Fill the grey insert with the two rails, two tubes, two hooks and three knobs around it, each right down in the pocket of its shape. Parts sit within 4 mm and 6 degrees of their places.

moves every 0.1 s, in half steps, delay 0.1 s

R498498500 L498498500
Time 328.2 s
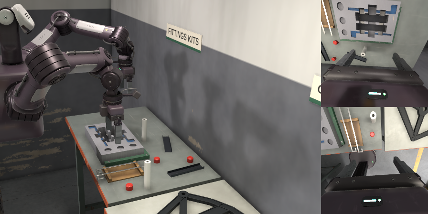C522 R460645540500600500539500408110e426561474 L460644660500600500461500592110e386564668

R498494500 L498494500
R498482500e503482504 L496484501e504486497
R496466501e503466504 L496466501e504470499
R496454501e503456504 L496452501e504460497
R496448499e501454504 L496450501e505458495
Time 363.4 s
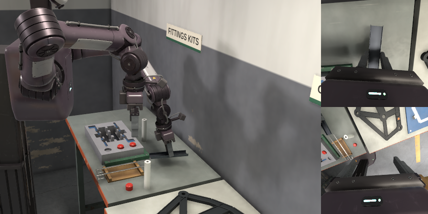C522 R481621506500600500512500401110e430537453 L513690593522597506521501402033e467581639

L397486539499552506500e461482583
L398486545499552504500e453488585
L400486548499552504500e442498590
L403486552498552502500e428510595
L406486558498552500500e409522600
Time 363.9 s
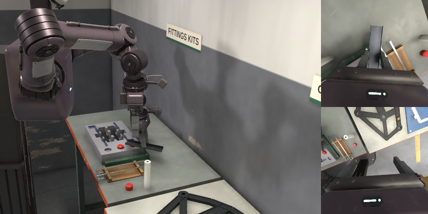C522 R481621506500600500512500401110e430537452 L483686605517598494467500406033e450577669

L409486561498552500500e388534599
L411486565498552500500e369534590
L416486568496552499500e350528577
L418488572495552497500e333524559
L419488574497552494500e327520534
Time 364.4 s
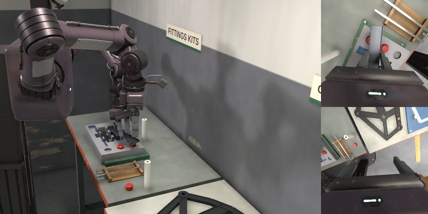C522 R481621507500600500512500401110e430537453 L461683621513598484429498430033e421584689

L421492576497546494500
L423500573497538496500
L431516564498526498500
L444532552500516498500
L467536532
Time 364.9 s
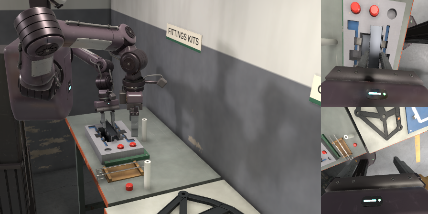C522 R481621507500600500511500401110e430537453 L439685642511597476409500459033e372589690

L488530512
L498518502
hold
hold
hold
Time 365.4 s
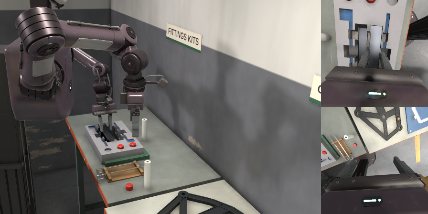C522 R482621507500600500512500401110e430537453 L438690643510597477408500460033e372588690

hold
hold
L499498496
hold
hold
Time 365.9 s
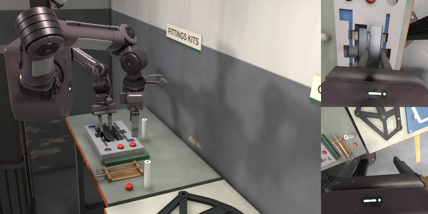C522 R481621507500600500512500401110e430537453 L438689643510597477409500460033e372588690

hold
L499508496
L501522494e528494510
L499532496e534492511
L498536500e536494508
L498540500e538498508
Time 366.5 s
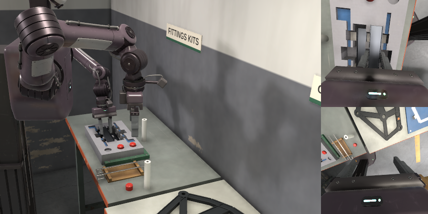C522 R481621507500600500512500401110e430537453 L438694642510597477408500460033e377587691

L498540498e540502508
L498530498e531504505
L498520500500500500510e521502503
L498510500500500500505
hold
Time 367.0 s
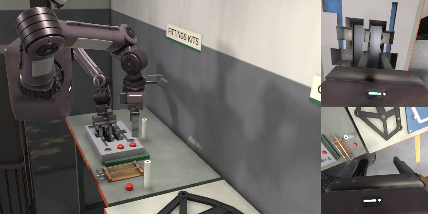C522 R481621507500600500512500401110e430537453 L438704642510597476408500460033e386587693

L498498498
hold
hold
hold
hold
L498480500
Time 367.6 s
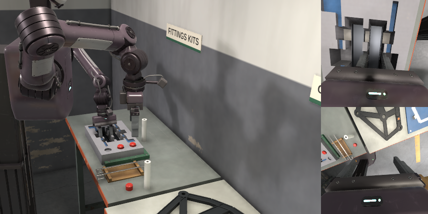C522 R481621507500600500512500401110e430537453 L438704642510597477408500460038e386587693

L498458500
L498446498
L498440498498500498516
L503434504496500499500
L510432515491502497500
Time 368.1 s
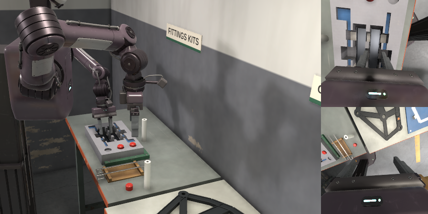C522 R481621507500600500512500401110e430537453 L439689643511596475409500460038e374584690

L528444534476502490500
L545460553461500484500
L557474566452500479500
L567484564448502478500
L577488550448502478500
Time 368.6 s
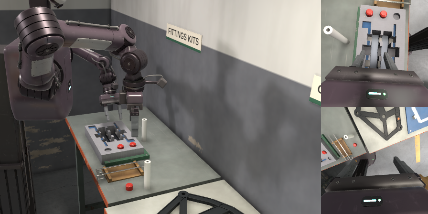C522 R481621507500600500512500401110e430537453 L452679657524578443408499461054e370584689

L589486534450500478500
L586488517454500479500
L580490503458498480500
L571498499465498483500
L559516499472500488500
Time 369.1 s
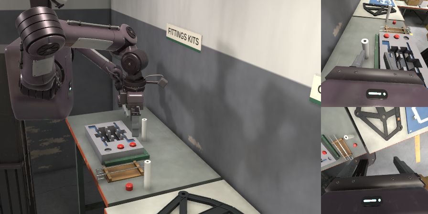C522 R481621507500600500512500401110e430537453 L475677663536543417408500461054e394589693

L542530497481500493500
L519530495491500495500
L503522495498498498500
hold
hold
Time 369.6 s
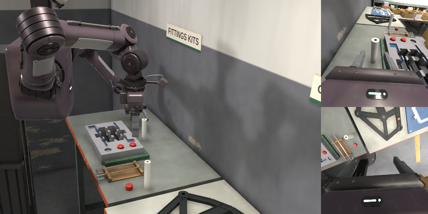C522 R481621507500600500512500401110e430537453 L481684663536534413408500461054e404597692

L500498498
hold
L503502491
L506508475
L512512462
